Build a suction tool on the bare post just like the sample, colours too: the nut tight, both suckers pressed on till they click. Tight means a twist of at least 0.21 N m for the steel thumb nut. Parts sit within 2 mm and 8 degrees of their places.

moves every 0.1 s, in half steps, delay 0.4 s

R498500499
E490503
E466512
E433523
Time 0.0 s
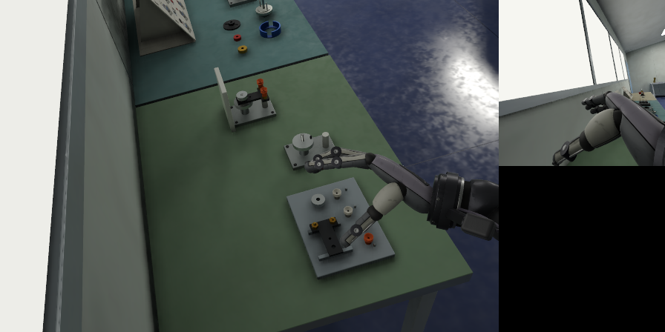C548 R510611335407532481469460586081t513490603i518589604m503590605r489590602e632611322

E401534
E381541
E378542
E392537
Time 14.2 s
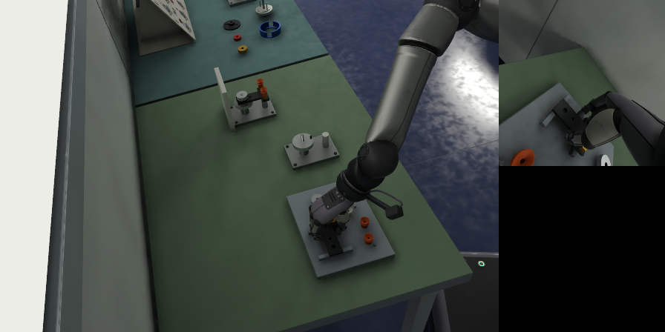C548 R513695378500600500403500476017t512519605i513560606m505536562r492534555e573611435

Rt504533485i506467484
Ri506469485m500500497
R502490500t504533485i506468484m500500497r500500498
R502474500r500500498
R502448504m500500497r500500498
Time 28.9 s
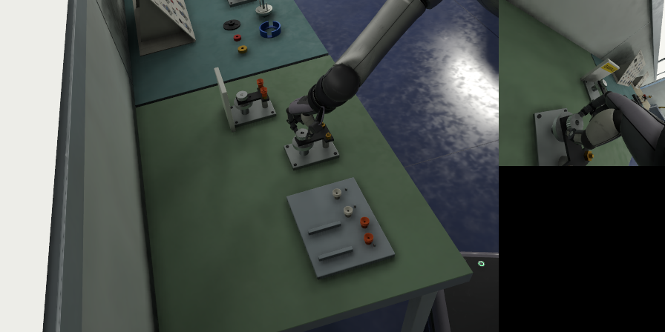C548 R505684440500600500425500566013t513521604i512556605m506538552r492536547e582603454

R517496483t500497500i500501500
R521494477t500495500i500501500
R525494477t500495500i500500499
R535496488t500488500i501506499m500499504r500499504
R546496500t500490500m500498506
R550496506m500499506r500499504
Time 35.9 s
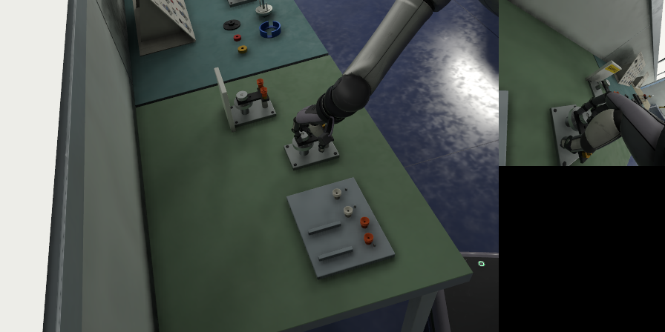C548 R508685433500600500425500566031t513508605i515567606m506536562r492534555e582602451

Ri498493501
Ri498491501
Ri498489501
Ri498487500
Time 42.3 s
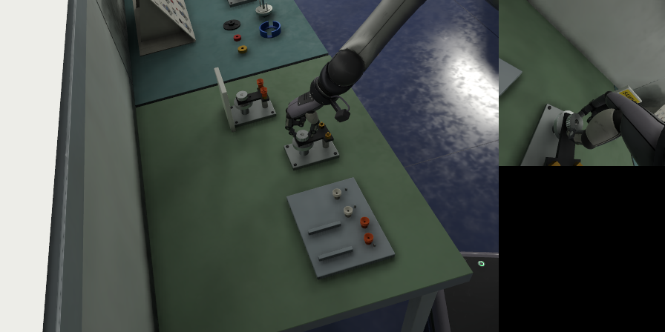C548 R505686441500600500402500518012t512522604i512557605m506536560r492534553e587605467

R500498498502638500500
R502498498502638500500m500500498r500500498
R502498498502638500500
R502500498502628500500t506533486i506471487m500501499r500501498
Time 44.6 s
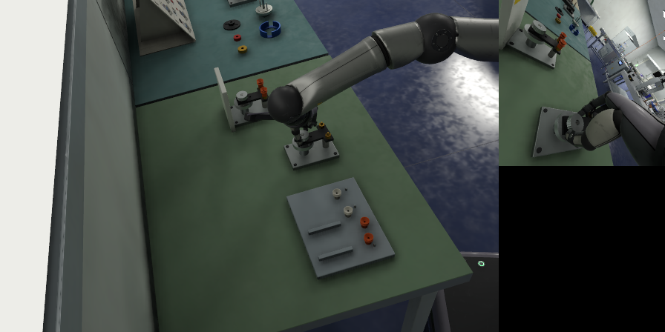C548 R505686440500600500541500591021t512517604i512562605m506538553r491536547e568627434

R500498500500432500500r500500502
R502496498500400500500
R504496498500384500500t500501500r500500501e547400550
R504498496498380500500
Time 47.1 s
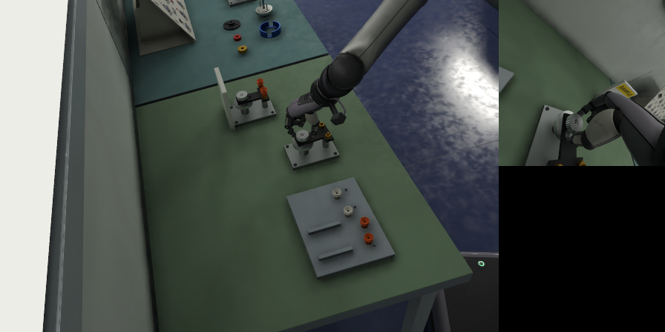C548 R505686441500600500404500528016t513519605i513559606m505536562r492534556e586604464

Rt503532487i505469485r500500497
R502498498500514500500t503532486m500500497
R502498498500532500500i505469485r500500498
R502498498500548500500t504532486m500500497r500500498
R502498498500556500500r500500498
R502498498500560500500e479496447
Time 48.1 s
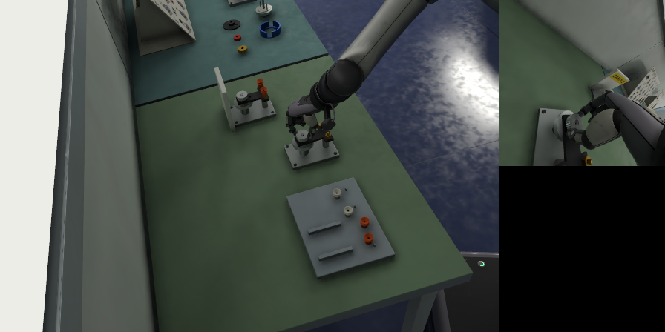C548 R505686441500600499414500551011t511522604i514556605m505537556r492534551e584603459

R502498498500560500500
R502498498500558500500
R500498498500558500500
R500498498500558500500r500501499
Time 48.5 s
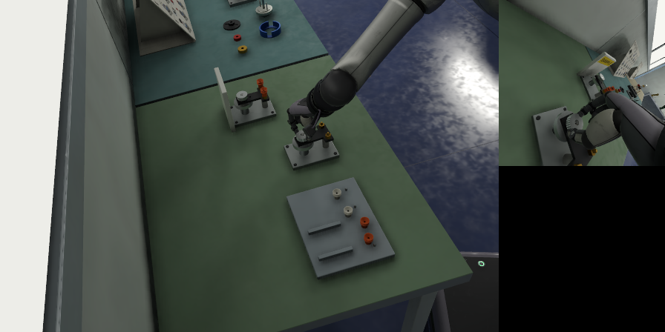C548 R505686441500600500436500577012t511522604i514556605m505537555r492534549e581604451

R502498498500560500500
R502498498502560500500
R502498498502560500500
R502498498500558500500
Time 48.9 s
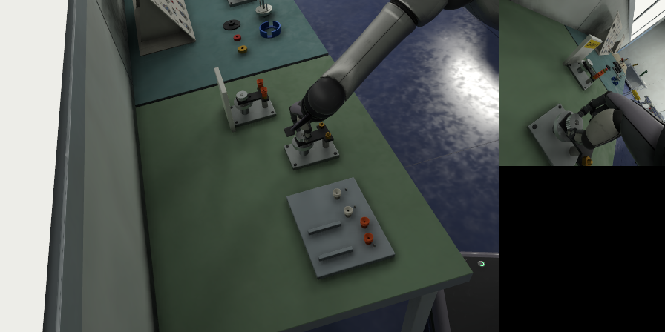C548 R505686441500600499464501593012t512522604i514555605m505538553r492535547e577607446

R502498498500558500500
R502498498500560500500
R502498498500560500500t509532486
R502498498500550500500
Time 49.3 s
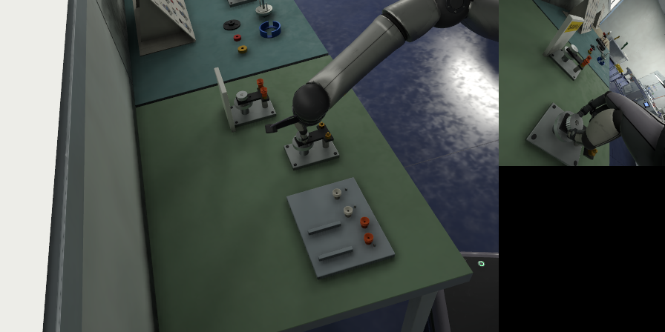C548 R505686441500600500497500600012t510522604i514555605m505538553r492536546e573613441

R504498498500536500500
R504498498500522500500t512532485
hold
hold
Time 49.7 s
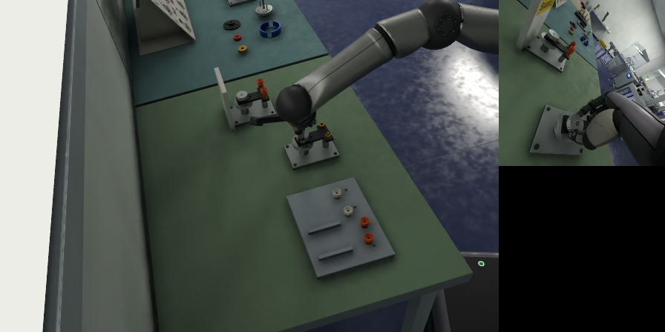C548 R505686441500600500529500596012t508522604i514555605m505538553r492536546e569621436

hold
hold
Rt511528489i503473488
Rt505512497i500488497
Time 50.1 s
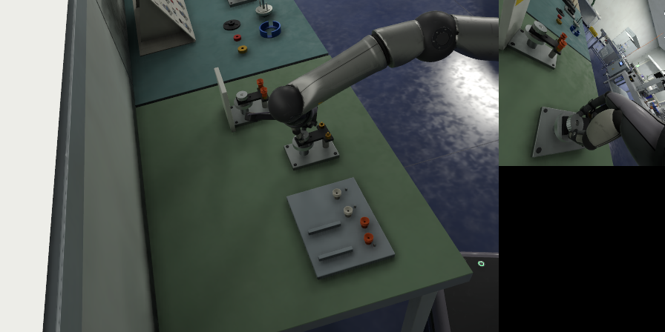C548 R505686441500600500540500591012t508523604i515556605m505538553r492536546e568626434

Rt500499500i500501500
Rt500498500i500502500
Rt500497500i500503500
Rt501497500i501503500
Rt502492500i500507500m500499503r500499503
Rt503494500i499506500m500500505r500499504
Ri498503500m500500505r500499504
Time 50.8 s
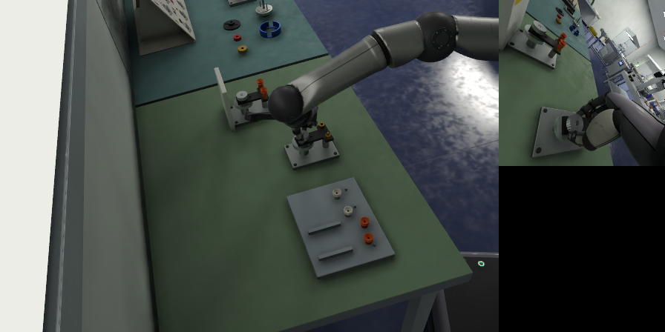C548 R505686440500600500541500591015t508520604i514558606m505538553r492536546e568626434

Rt502500501m500500505r500499505
Rm500500504r500499505
Rm500500503
Rt501500500m500500502
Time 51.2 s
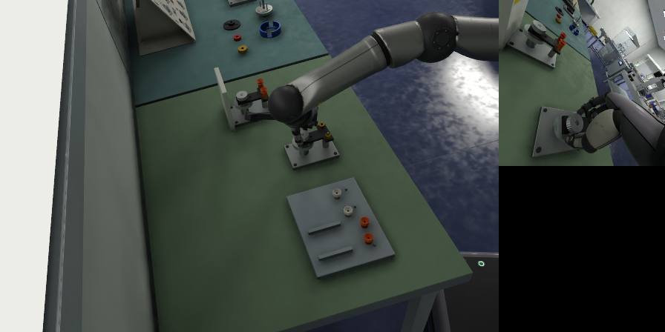C548 R505686440500600500541500591024t510514604i514564606m505537556r492535549e568626434

Rr500500501
hold
hold
R500498500500462500500
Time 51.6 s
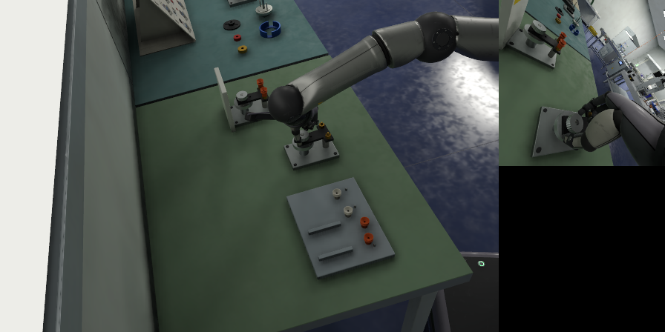C548 R505686440500600500541500591024t512514605i513565606m505537562r492534555e568626434

R500498500500424500500
R502496500500394500500e540398542
R504496498500382500500
R504498498500378500500
R504498496500378500500
R504498496500378500500
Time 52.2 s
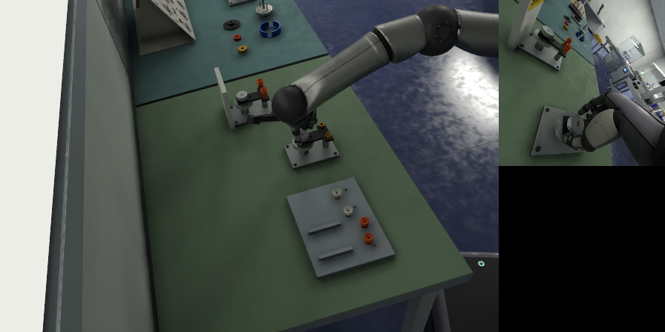C548 R504686441500600500526500597025t512514605i513565606m505537562r492534555e569622436

R504498496498378500500
R504498496498376500500
R504498496498382500500
R504498496500414502500
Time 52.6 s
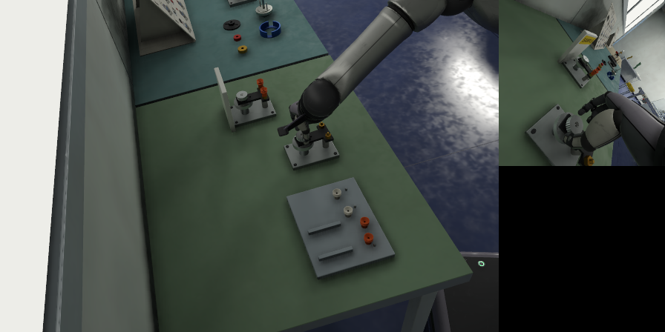C548 R504686441500600500461500592025t512514605i513565606m505537562r492534555e577607445

hold
hold
hold
hold
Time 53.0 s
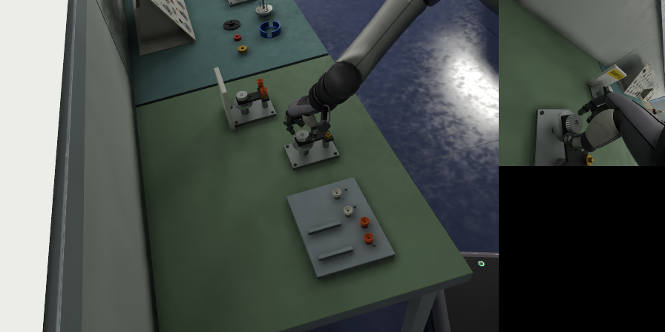C548 R505686441501600500412501547025t512514605i513565606m505537562r492534555e584603459

hold
Rt501505500i500495500
hold
Rt500505500i500494500
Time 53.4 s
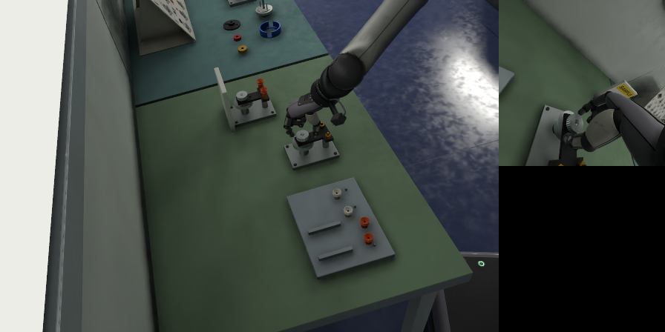C548 R505686441500600500404500528025t512514605i513565606m505537562r492534555e586604464

Rt500505500i500494500
Rt500505500i500494500
Rt500505500i500499500
Rt500507498i501492498
Rt502519494i503479493m500500498r500500498
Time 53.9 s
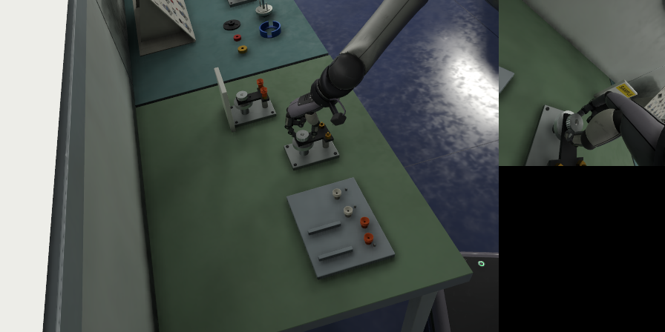C548 R505686441500600500404500528017t513519605i513559606m505537562r492534555e586604464

Rt503530488i505469486m500500497
Rt504532486i506467484r500500497
R502498498500502500500t504532486i506467484m500500497
R502498498500518500500r500500498
R502498498500536500500t505532486m500500497r500500498
R502498500500550500500r500500498
R502498500500558500500e482494451
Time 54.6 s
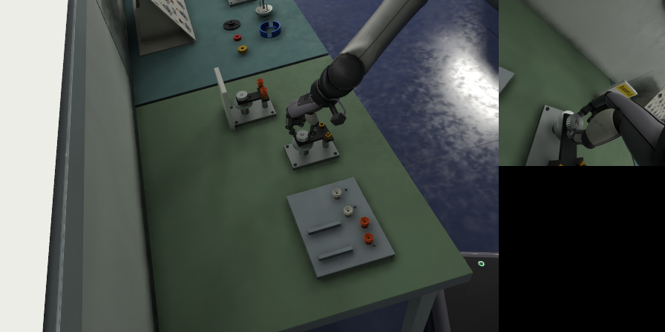C548 R505686441500600500404500528012t512522604i513556605m506537560r492534553e586604464

R502498500500560500500t508532486m500500498r500500498
R504498500500558500500
R504498500502548500500t512533485m500500498r500501498
R504498500502538500500
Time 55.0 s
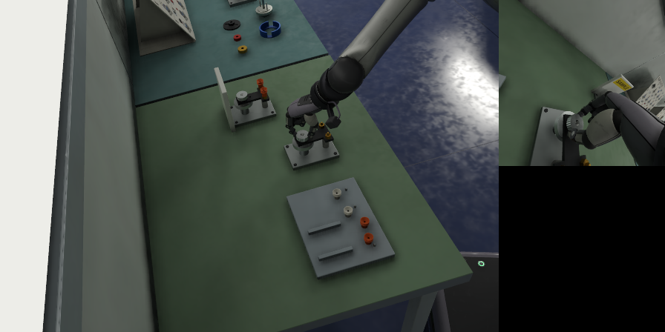C548 R505686440500600500409500542012t509522604i513556605m506537557r492534551e584603460

R504498502500528500500
R506498502500524498500t515533485m500501499r500501499
R506498502500522498500
R506498500500522498500t517533485i505469484r500501499
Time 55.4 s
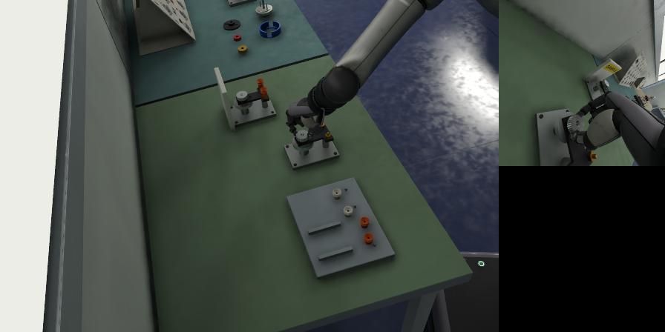C548 R504686440500600499426500567011t505522604i514556605m506537555r492534549e581603453

R506498500500522500500
R506498500500522500500
R506498500500522500500t518533485
R504498498500496500500
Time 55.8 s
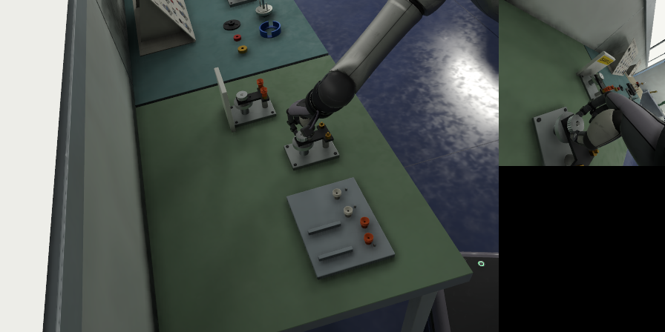C548 R504686440500600500436500577012t505522604i514555605m506538553r492536547e580604450

Rt519534484i505469485
hold
hold
Rt519534483
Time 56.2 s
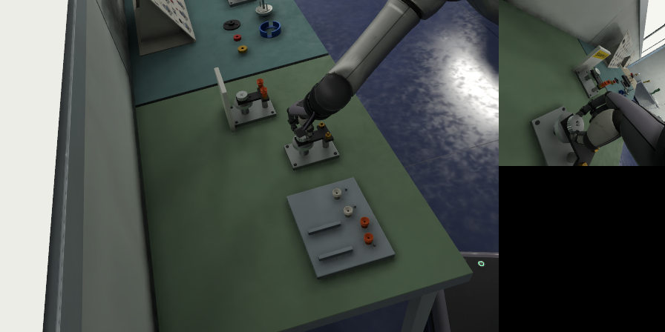C548 R504686440499600500445500583012t505522604i514555605m506538553r492536547e579605448

Rt513522493i502480493
Rt502504499i500496499
Rt500499500i500501500
Rt500498500i500502500
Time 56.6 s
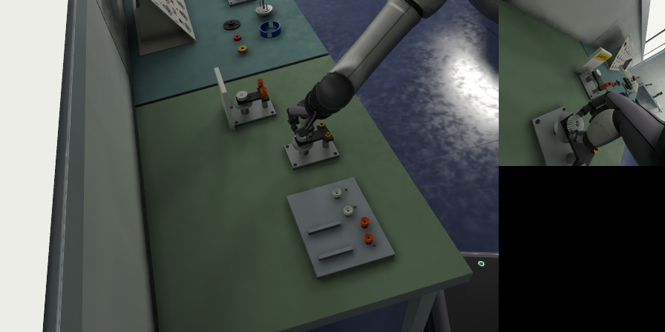C548 R504686440499600500441500580012t506522604i514555605m506538553r492536547e579605449

Rt501497500i500503500
Rt502493500i500505500m500500501r500499501
Rt504493500i500508499m500499504r500499504
Rt505495501i499505500m500498506r500499504
R500498500t504499501i499501500m500499506r500499505
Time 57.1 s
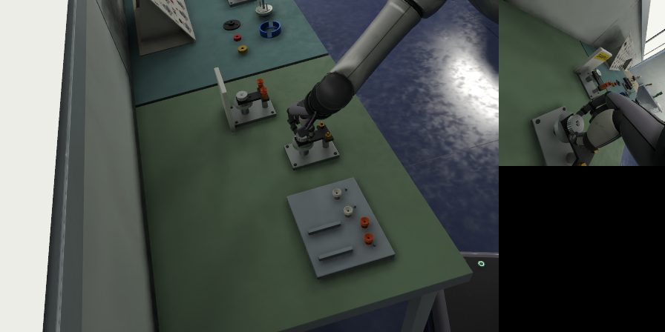C548 R504686440500600500441500581016t506520604i514559606m506538553r492536547e579605449

Rm500500505r500499504
R500494500t502501500r500499504
R502484498
R504468494
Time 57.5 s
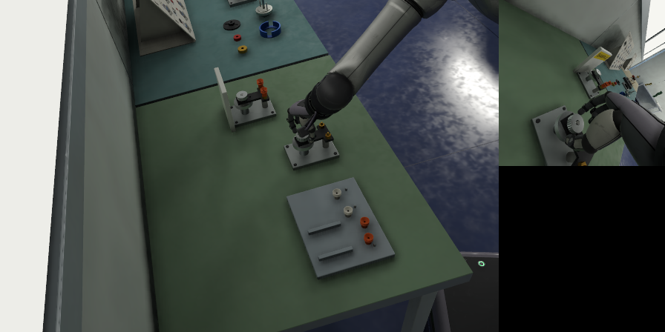C548 R505686440500600500441500581025t509513604i513566605m506537557r492535550e579605449

R505450484
R512444461m500500501
R524456425498500504500
R541474396495502510500
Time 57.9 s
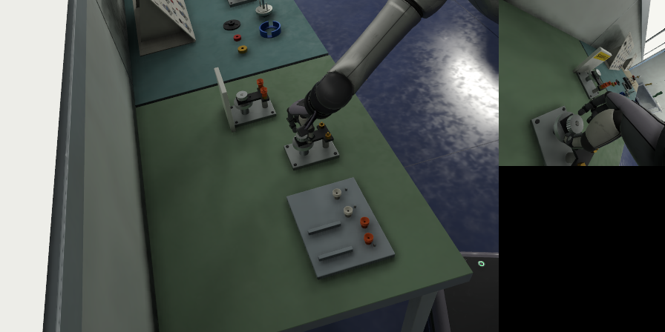C548 R504685440500600500441500581024t512514605i513564606m506537562r492534555e579605449

R560494383487504521500
R576508384480508531500
R589516387474508539500e541448446
R595522389470510544500e543452434
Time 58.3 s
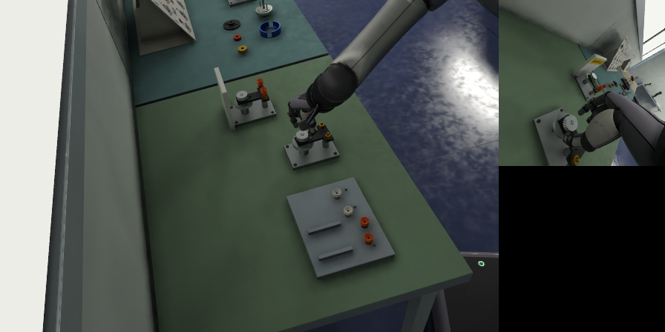C548 R506678435499600499441500581024t513514605i513564606m506537562r492534555e582601448

R597524389470510546500
R595526391468510546500
R595528393468510546500e522492413
R583532400470510544500e493516432
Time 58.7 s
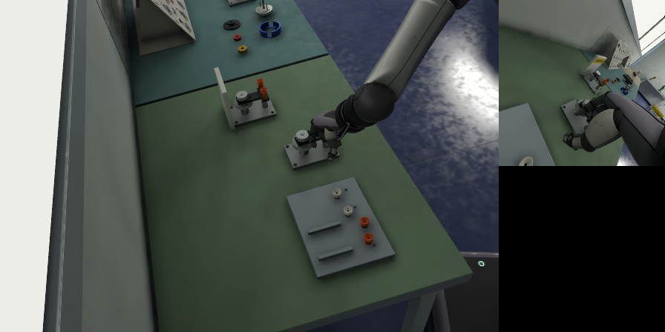C548 R516678417484598491444499583024t513514605i513564606m506537563r492534555e586594441

R560542415476508535500e460544456
R531548434483506525500e443560477
R508544458e446558493
R497532476494502506500e460544500
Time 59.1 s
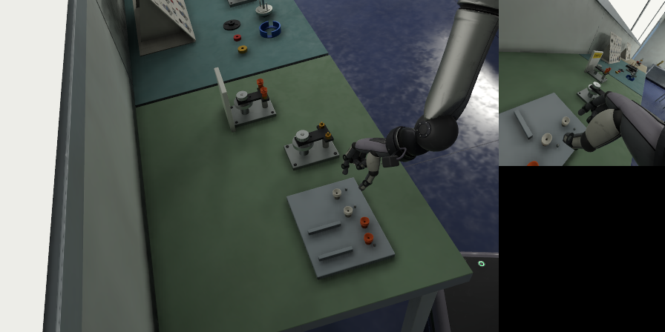C548 R530681399459588477448498586024t513514605i513564606m506537563r492534555e592589427

R496518490
hold
R498504500
hold
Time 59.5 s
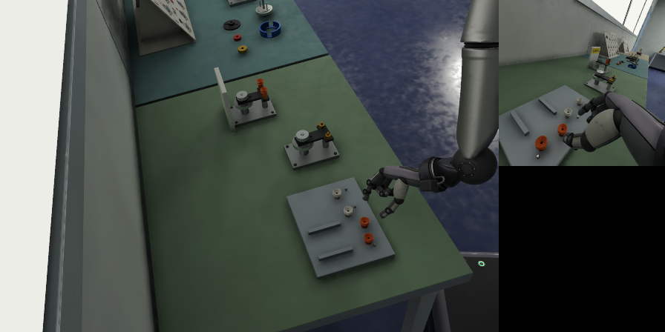C548 R537688387445578470452499588024t513514605i513564606m506537563r492534555e585596421

R500500500
hold
hold
R496504498t500505500i500495500
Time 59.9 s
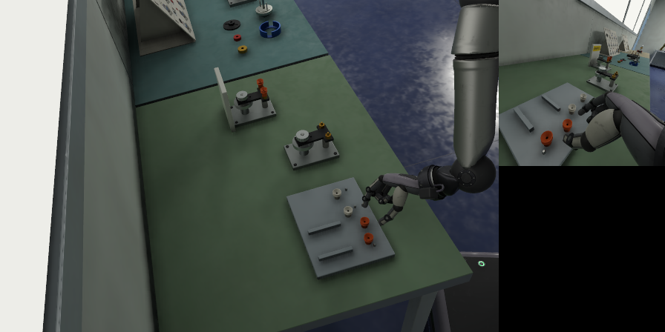C548 R536691386444577469452500588024t513514605i513564606m506537563r492534555e583600421

R492512496
R486518495t500505500
R484522493t501507499i501492499m500500499e480526501
R484520493t500501500i500499500m499500500e476530509
R488516495e479528513
R492510498e485520511
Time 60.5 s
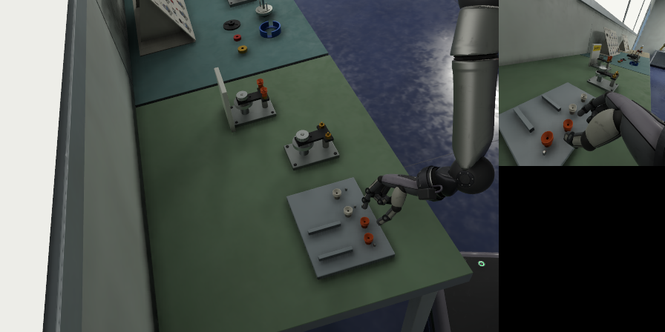C548 R536691385444577469452500588019t513517605i513561606m506537563r492534555e582600421

R496506498e492510504
hold
hold
hold
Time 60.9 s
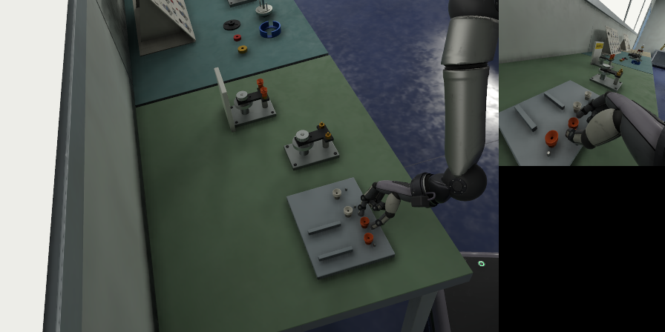C548 R533695385444577469452500588014t513520604i513558605m505537562r492534555e579605422

hold
Rt500505500i500494500
hold
Rt500505500i500494500
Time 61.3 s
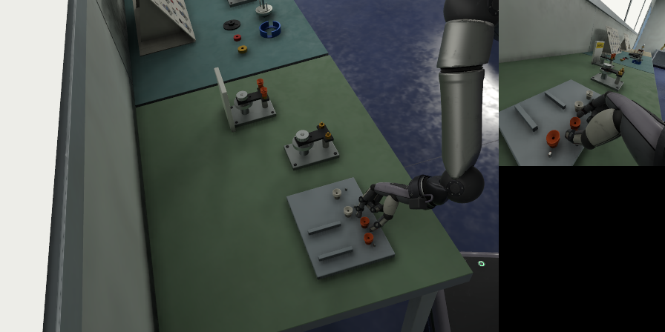C548 R532696384444577469452500588016t513520605i513559606m505537563r492534555e578606422

Rt500504500i500494500
Rt499504500i500494500
Rt500501499i500497499
Rt500505498i501493497m501500499
Rt501510497i502490496m501500497r500500498
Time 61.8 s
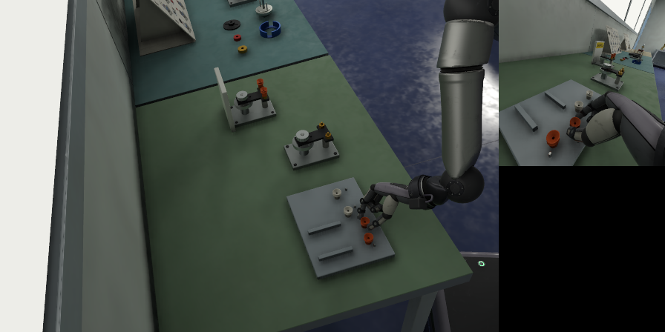C548 R532696384444577469452500588008t513524605i513553606m505537562r492534555e578606422

Rt501513496i502489496
Rm500500497r500500497
R500490500m500500497
R500474500t501511497r500500498
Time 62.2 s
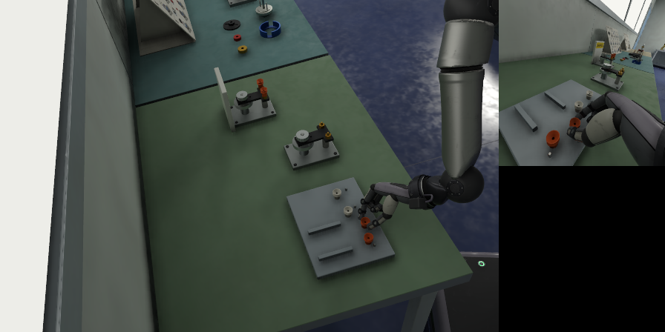C548 R532696384444577469452500588006t513525604i513550605m505537562r492534555e578606422

R500448504m500500497r500500498
R500422506
R495410526m500500497r500500498
R487416555
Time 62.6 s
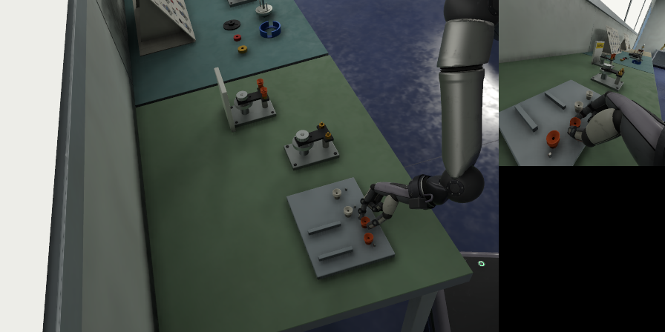C548 R532695384444577469452500588005t513526604i513550605m506537558r492534552e578606422

R480438589t502511497m500500498r500501498
R474462617
R471480634
R471490642
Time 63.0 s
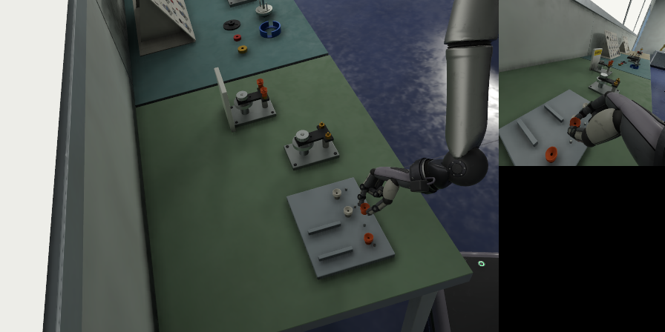C548 R532684387444577469452500588005t513526604i513550605m506537555r492534550e582599427

R471494644m500501499r500501499
R471494644
R471496644
R471496644
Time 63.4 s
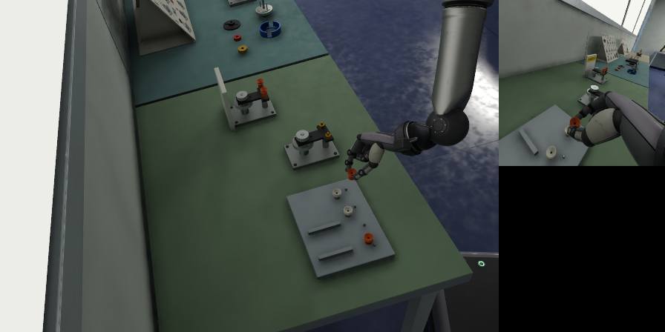C548 R527677405444577469452500588006t513526604i513550605m506537554r492535548e587593443

R473500636
R476508619
R482516591
R489518557
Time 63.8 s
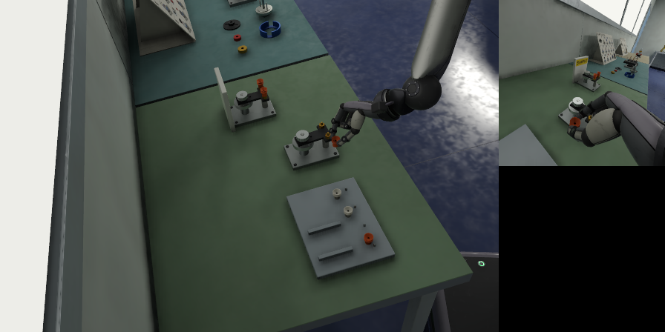C548 R522676428444577469452500588006t513526604i513550605m506538553r492536547e594593460

R495516526
R498510508
R500506502
hold
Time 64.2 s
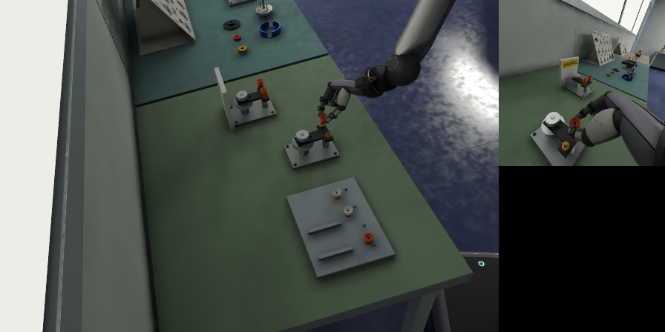C548 R518678447444577469452500588006t513526604i513550605m506538553r492536547e600596472

hold
hold
hold
hold
